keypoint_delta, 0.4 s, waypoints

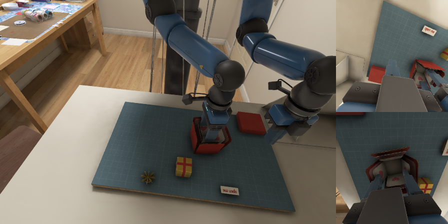R 162 452 341, 0 100 0, 6 0 -100, 61. L 330 396 279, 0 100 0, -100 0 -6, 0. Base. Camera 537, 5 73 68, 100 -6 0

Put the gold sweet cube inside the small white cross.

R500483498 L500501499496500500505500500
